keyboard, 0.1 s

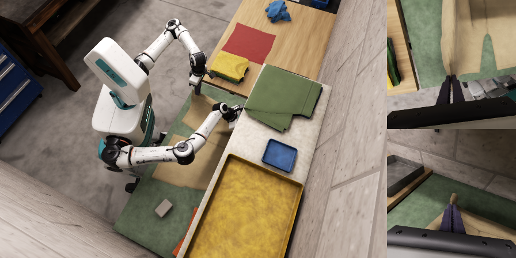R 314 1198 581, 74 66 -10, -14 0 -99, 3. L 14 1160 799, -1 100 -4, -43 -5 -90, 7. Base. Camera 1298, -1 90 44, 100 1 0

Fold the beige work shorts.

R> a3 r6 s6 e1 x2 L> a5 r8 s10 k1
